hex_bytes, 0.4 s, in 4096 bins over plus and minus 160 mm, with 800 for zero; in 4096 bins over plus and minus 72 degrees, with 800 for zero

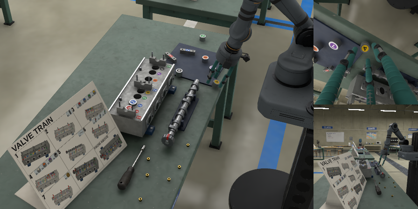R 274 1278 1628, -25 96 13, 72 27 -63, 52. Base. Camera 1320, 0 66 75, 100 -1 0

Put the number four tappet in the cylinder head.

7FB8018328047FC801987800800800
